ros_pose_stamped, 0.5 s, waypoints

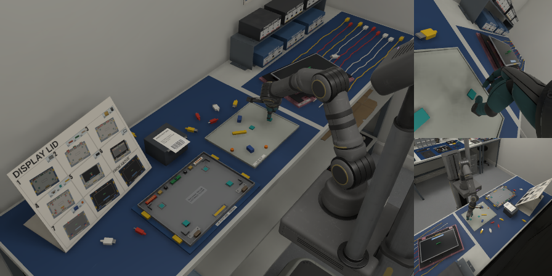R 486 -222 34, 0 0 -100, 26 -97 0, 13, tips 14 21 90, 14 57 92, 6 36 62. Base. Camera -199 975 1169, 48 -56 -68, -76 -65 0
pose: {position: {x: 0.4863, y: -0.2216, z: 0.0336}, orientation: {x: 0.991, y: 0.131, z: -0.002, w: 0.000}}
gripper: {position: 0.0134}
thumb: {thumb_x: 0.0138, thumb_y: 0.0209, thumb_z: 0.0905}
index: {index_x: 0.0141, index_y: 0.0574, index_z: 0.0917}
middle: {middle_x: 0.0056, middle_y: 0.0363, middle_z: 0.0622}
base: {forward: 0.0000, left: 0.0000, turn_left: 0.000}

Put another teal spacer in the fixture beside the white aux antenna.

pose: {position: {x: 0.4901, y: -0.2204, z: 0.0056}, orientation: {x: 0.991, y: 0.131, z: -0.001, w: 0.001}}
gripper: {position: 0.0136}
thumb: {thumb_x: 0.0139, thumb_y: 0.0207, thumb_z: 0.0905}
index: {index_x: 0.0141, index_y: 0.0575, index_z: 0.0917}
middle: {middle_x: 0.0056, middle_y: 0.0363, middle_z: 0.0623}
base: {forward: 0.0001, left: 0.0001, turn_left: 0.000}
